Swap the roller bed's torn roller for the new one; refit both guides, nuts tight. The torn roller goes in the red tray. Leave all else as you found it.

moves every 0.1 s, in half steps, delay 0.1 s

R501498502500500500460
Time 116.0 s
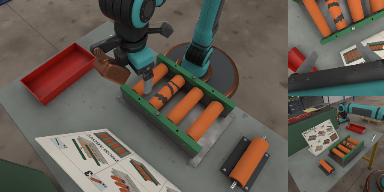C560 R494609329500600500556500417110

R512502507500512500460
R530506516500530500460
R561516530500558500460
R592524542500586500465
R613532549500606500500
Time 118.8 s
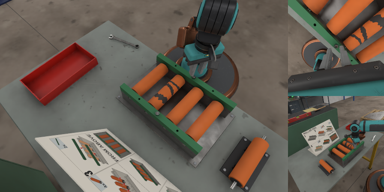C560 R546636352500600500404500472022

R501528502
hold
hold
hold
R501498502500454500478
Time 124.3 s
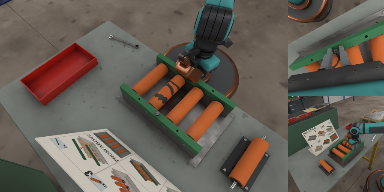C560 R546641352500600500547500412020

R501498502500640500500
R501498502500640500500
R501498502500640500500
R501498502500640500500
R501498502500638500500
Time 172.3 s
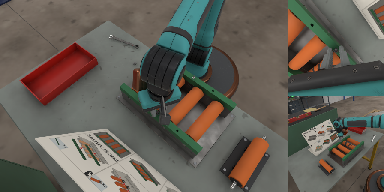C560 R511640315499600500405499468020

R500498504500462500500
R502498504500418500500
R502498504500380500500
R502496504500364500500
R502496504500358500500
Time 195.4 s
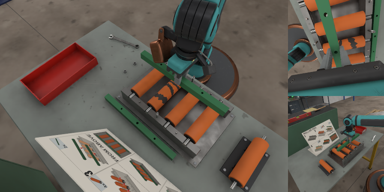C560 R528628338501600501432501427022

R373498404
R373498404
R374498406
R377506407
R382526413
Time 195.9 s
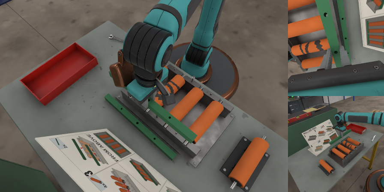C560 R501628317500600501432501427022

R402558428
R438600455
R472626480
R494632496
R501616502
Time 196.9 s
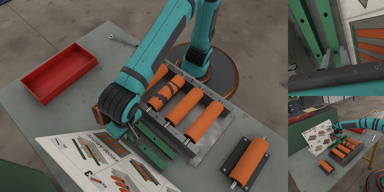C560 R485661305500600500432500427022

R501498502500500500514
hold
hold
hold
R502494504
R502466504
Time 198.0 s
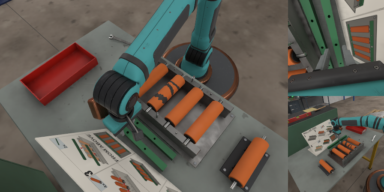C560 R485646305500600500432500426036

R580430581500394500500
R599462598500382500500
R606488608500378500500
R608498612500378500500
R607502610500380500500
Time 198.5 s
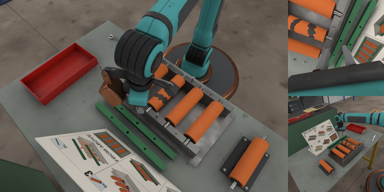C560 R500632320499600500495500400036

R602506604500386500500
R580518581502404499500
R551528555502428499500
R527526527501458497500
R511516513499480498500
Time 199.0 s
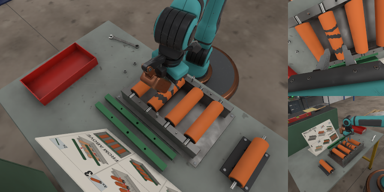C560 R519634340499600500567500425036

hold
R502498504
hold
hold
hold
R501522502500500500526
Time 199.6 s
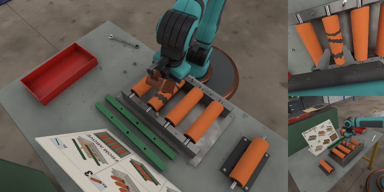C560 R521637341500600500573500432036

R501546502
R501566502
R501568502
R502560504
R501550502
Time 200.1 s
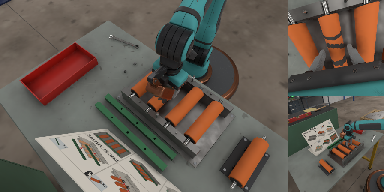C560 R521647341500600500573500432062

R501530502
R501514502
hold
hold
hold
R501498502500500500460
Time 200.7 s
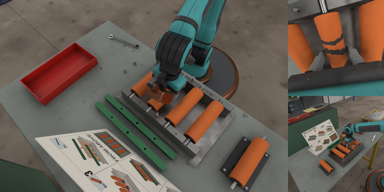C560 R521653341500600500573500432062

R501498502500500500460
R501498502500500500460
R501498502500500500490
R501484502500500500490
R501462502500500500490
R499428503
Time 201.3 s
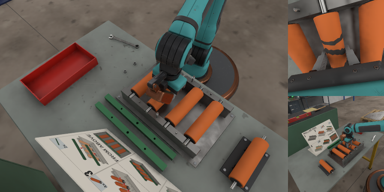C560 R521653341500600500573500432047

R497396504500502500500
R472386516500506500500
R431404536500510500500
R390438554500514500500
R365470566500516500500
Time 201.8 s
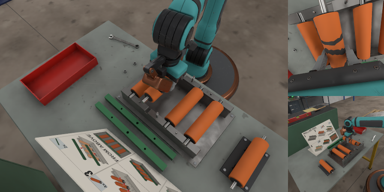C560 R517635343500600500571500430047

R358488569501516502500
R354494571501516502500
R354496571501516502500
R354496571501516502500
R355498573501516502500
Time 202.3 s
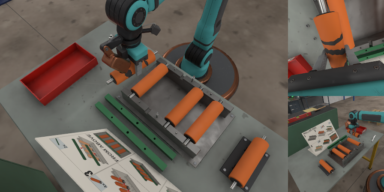C560 R487631356501600499562499422047

R355498573501516502500
R355498573501516502500
R354496571501516502500
R356502570501516502500
R358508569501516502500
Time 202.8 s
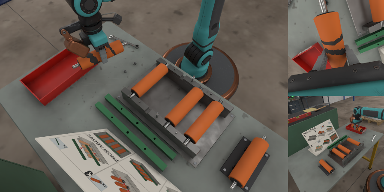C560 R457631371501600499553499415047

R378520560501514502500
R412532543501512502500
R450534525
R481522511
R495508504
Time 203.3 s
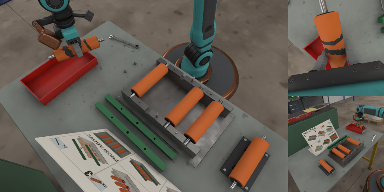C560 R433636382500600499544499410047

hold
hold
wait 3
R504496498
hold
hold
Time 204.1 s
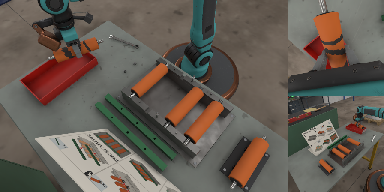C560 R432638382500600500544500410047

hold
R502494499
hold
R499494498
R484496494500494500500
R465496488500488500500
R436496478500478500500
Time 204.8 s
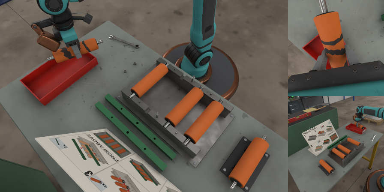C560 R431638382500600500545500411047

R417500471500470500500
R406512468500464500500
R409530469500462500500
R427556473501462502500
R451578482501464502500
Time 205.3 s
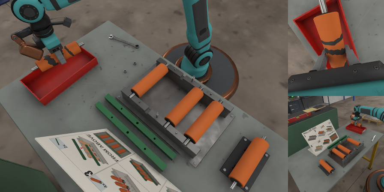C560 R413641375501600500565499424047

R475586490501474502500
R494582496498484501500
R500564500
R503544501
R503522501
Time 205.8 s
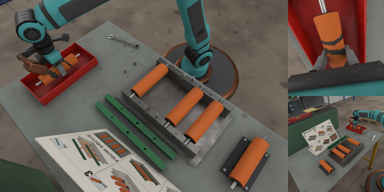C560 R408659374500600500576500434047

hold
hold
hold
R502496499500500500519
hold
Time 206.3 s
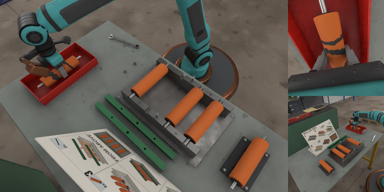C560 R408661374500600499576500434050

hold
R503500501
R503492501
R503458501
R504414498
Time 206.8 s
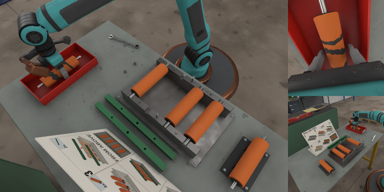C560 R408660374500600499576500434066

R513374494
R529360486
R565382468
R602416448500502500500
R632454433
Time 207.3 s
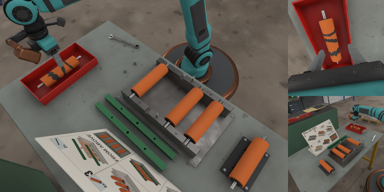C560 R414637370500600499576500434066

R644478425
R646492424
R647498424
R647498424
R647498424
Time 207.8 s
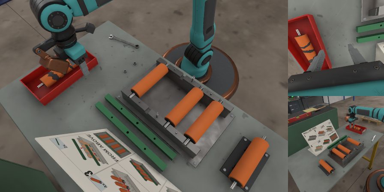C560 R444633355499600500575500434066

R647498424500502500500
R648498425
R648500425
R647498424
R646500424
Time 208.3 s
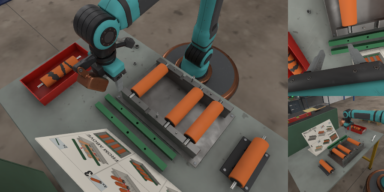C560 R475633339499600500574501433066

R646498424
R646500424499502498500
R647498424
R647498424
R648498425
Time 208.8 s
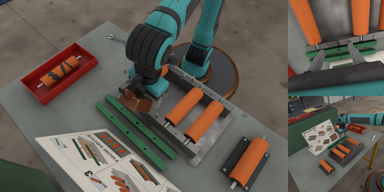C560 R506633323499600500574501433066

R646498426
R646498426
R646498424
R647498424
R647498424499502498500
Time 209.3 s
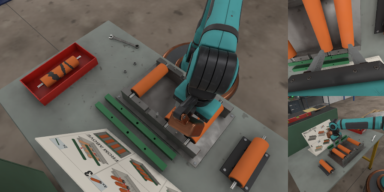C560 R537633307499600501574501433066

R647500424
R646500424
R646500424
R644508425
R637518429
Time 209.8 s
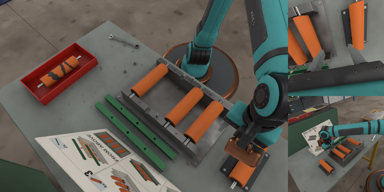C560 R568633291499600501573501432066

R605534446
R568544467
R532536484
hold
R503504501499502498500
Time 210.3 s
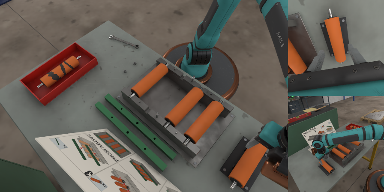C560 R586640281499600501573501432066

R501498502
hold
R501502502
R504526505
R507554505
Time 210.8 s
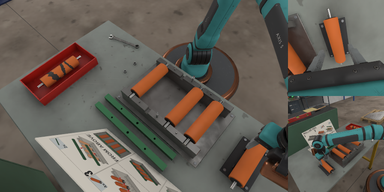C560 R586641281500600500573500431066

R508578507
R508584507
R505576506
R504562503
R501538502
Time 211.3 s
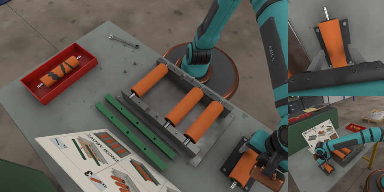C560 R587657282500600500573500431066

hold
R500502504
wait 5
R500496504
hold
hold
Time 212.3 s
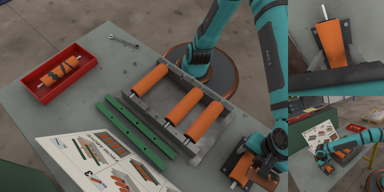C560 R587661282500600500573500431066

R499496503498500501460
R501496502498500501460
R501496502500500500460
R501496502500500500490
R501482502500500500490
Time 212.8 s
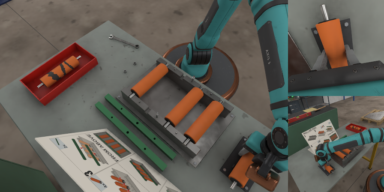C560 R587660282500600500573500431047

R501458502500500500490
R502420504
R500384504
R493362512
R475360526
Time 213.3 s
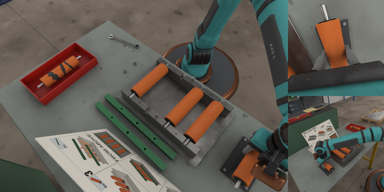C560 R587651282500600500573500431047

R450384549
R422424574
R403462594
R394486603
R392492606
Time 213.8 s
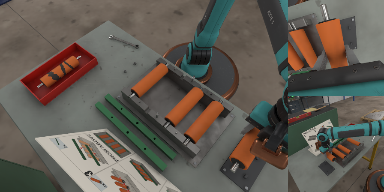C560 R576630293500600500573500431047

R392496606
R392496606
R392496606
R391496605
R390496607
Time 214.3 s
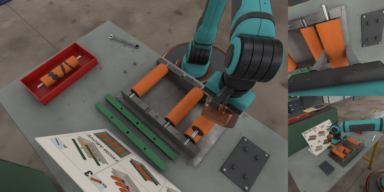C560 R553630315501600500573500431047

R389496605
R392498606
R402520595
R421554579
R446582553
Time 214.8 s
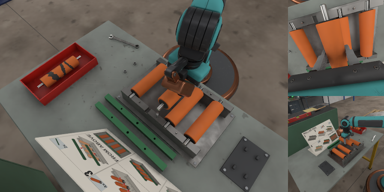C560 R530630336501600500573499431047

R470590530
R488570512
R497540504
hold
hold
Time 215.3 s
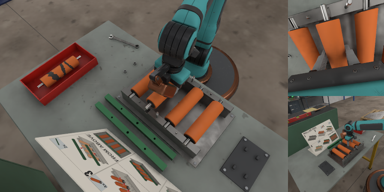C560 R522646343500600501573500431047

hold
R501504502
R501514502498500501500
R501522502
R501520502
R501518502
